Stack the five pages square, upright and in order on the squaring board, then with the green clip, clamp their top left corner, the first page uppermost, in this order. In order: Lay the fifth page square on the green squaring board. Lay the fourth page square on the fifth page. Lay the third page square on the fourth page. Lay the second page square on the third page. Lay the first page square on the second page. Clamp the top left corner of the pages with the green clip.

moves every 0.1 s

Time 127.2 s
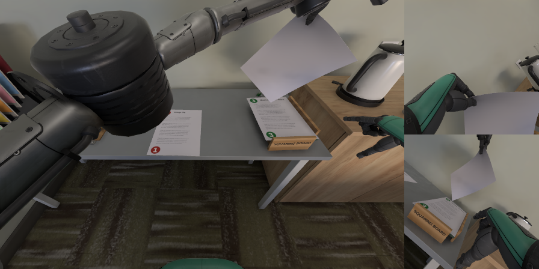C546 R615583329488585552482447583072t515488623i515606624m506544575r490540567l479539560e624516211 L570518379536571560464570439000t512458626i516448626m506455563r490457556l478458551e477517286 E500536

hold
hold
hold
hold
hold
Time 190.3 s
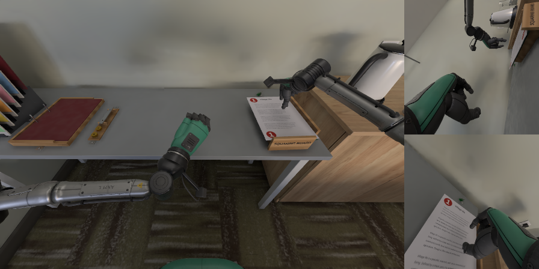C546 R580587382522597512514485598022t515521624i515571625m507544573r490540565l479539559e603552275 L490580338490535593430564469023t515479625i515427626m507456574r490460566l479461560e395564268 E500536

R479506497492512493500t500497500m500500501r500500501l500500501 L467494500502502519500e471474483
R477507494493513493500 L468494500502502519500e474475482
R476506493493513493500 L469494500503502519500e476476480
R476507492493513493500 L469495500503503519500
R476506493494513493500 L470494500503503519500
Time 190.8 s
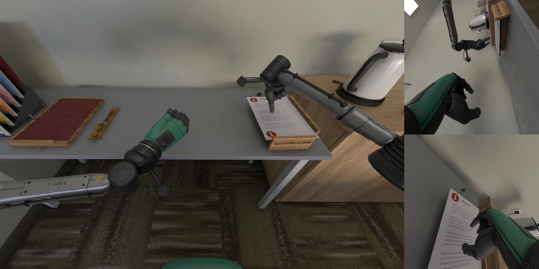C546 R569590378534594493534494594027t515518624i515576625m506544574r490540566l479539560e589552285 L473577338483526595411537474023t515479625i515427626m507456574r490460566l479461560e382551258 E500536

R476508492493513493500 L472494500504504518500
R477507493493513493500 L473495500504504518500
R477507492493513493500 L473496499504504518500
R478506493494512493500 L473495499504505518500
R483504494495509495500 L475495499505506518500
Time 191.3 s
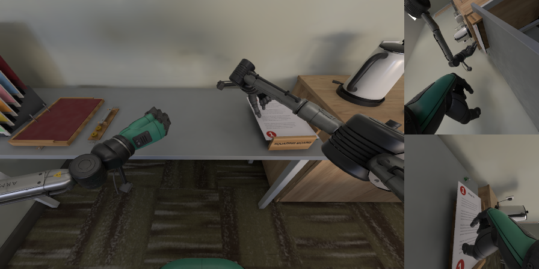C546 R557594373541587474555499584027t515518624i515576625m506544574r490540566l479539560e569552293 L459574337484515598402508483023t515479625i515427626m507456574r490460566l479461560e374542244 E500536

R489503496497506497500 L476495499505506518500
L477496499505506518500
L478496499505506518500
L479496499506506517500
L480495499506507517500
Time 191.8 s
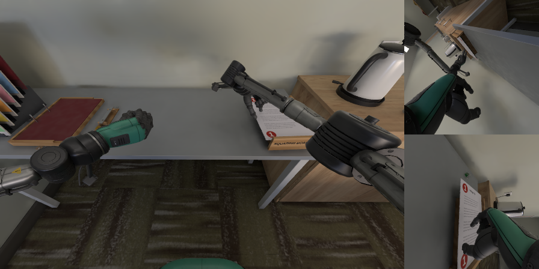C546 R555595372542585469559500581027t515518624i515576625m506544574r490540566l479539560e564551294 L447571337492502600403478493023t515479625i515427626m507456574r490460566l479461560e371536231 E500536

L480496499506507517500
L481497499506508517500
L482497499506508516500
L483496499506508516500
L484497499506508516500
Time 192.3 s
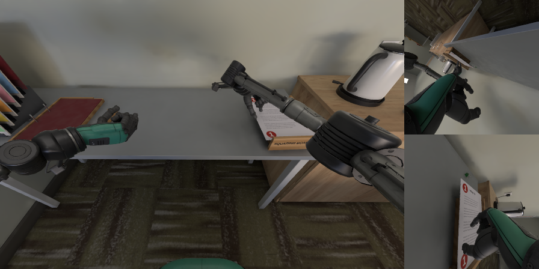C546 R555595372542585469559500581027t515518624i515576625m506544574r490540566l479539560e564551294 L439569336506493600412453502023t515479625i515427626m507456574r490460566l479461560e370533223 E500536

L485497499506509516500
L485497498506510516500
L486497498506510515500
L487498498506510515500
Re500499500 L488497499507510515500e501505494
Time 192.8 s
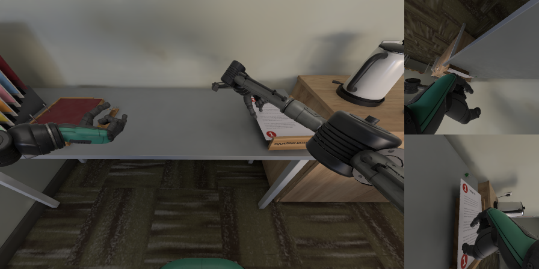C546 R555595372542585469559500581027t515518624i515576625m506544574r490540566l479539560e564551294 L432567335525487596430429509023t515479625i515427626m507456574r490460566l479461560e370534217 E500536

L489498499507511515500
L490497499506511515500
L490498498506511514500
L491498498506511514500
L492498498506512514500
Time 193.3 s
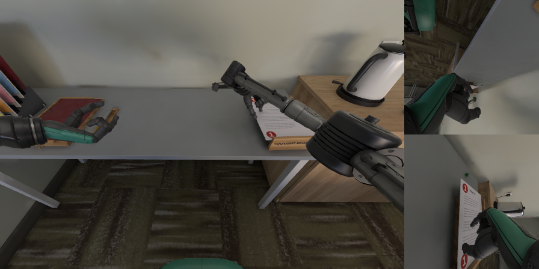C546 R555595372542585469559500581027t515518624i515576625m506544574r490540566l479539560e564551294 L428566333549487586455411512023t515479625i515427626m507456574r490460566l479461560e370536216 E500536

L492498499506512514500
L493498499506513513500
L494498498505513513500
L495498498505513513500
L496499498506513512500
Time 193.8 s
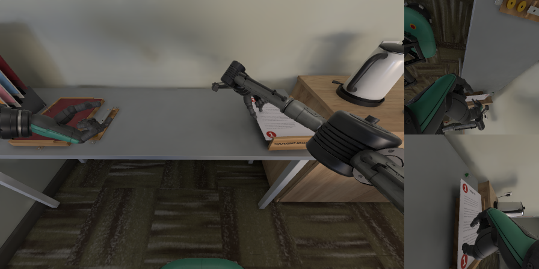C546 R555595372542585469559500581027t515518624i515576625m506544574r490540566l479539560e564551294 L425566332570494571480403511023t515479625i515427626m507456574r490460566l479461560e370535218 E500536

L496499499506514512500
L497499498505514512500
L498499498504515512500
L498499498504515511500
L498499498505515511500
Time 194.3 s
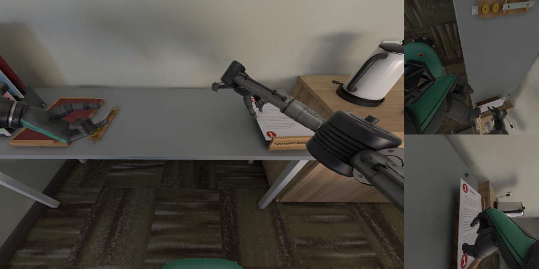C546 R555595372542585469559500581027t515518624i515576625m506544574r490540566l479539560e564551294 L424566330585503552501400505023t515479625i515427626m507456574r490460566l479461560e370534223 E500536

L498499498505514511500
L499500499503512509500
L500500499502509506500
L500500499501505503500
hold
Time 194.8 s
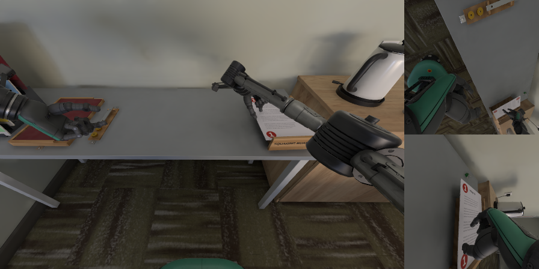C546 R555595372542585469559500581027t515518624i515576625m506544574r490540566l479539560e564551294 L424566329593514534516401497023t515479625i515427626m507456574r490460566l479461560e370533227 E500536

hold
hold
B501500500
B504498500
B509496500
B515494500
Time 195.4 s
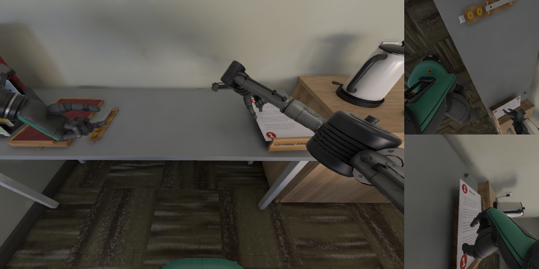C546 R555595373542585469559500581027t515518624i515576625m506544574r490540566l479539560e565551295 L424566329593514534516401497023t515479625i515427626m507456574r490460566l479461560e371533228 E500536

B520493500
B524491500
B528490500
B532489500
B535487500
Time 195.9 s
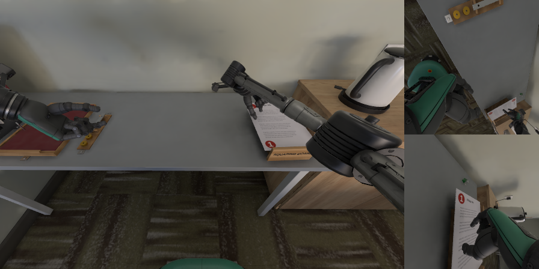C546 R555595373542585469559500581027t515518624i515576625m506544574r490540566l479539560e565551296 L424566329593514534516401497023t515479625i515427626m507456574r490460566l479461560e371533229 E500536

B537486500
B539485500
B541485500
B542484500
B542485499
